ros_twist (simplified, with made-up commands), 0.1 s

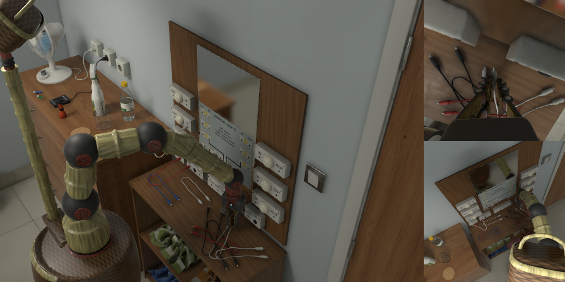R 599 -176 45, 6 3 -100, 40 -92 0, 10. Base. Camera -300 -1181 1513, 49 63 -60, 79 -62 0

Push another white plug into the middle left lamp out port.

twist: {linear: {x: -0.057, y: 0.110, z: 0.215}, angular: {x: 0.00, y: 0.00, z: 0.00}}
gripper: {position: 0.000}
cmd_vel: {linear: {x: 0.000, y: 0.000}, angular: {z: 0.00}}
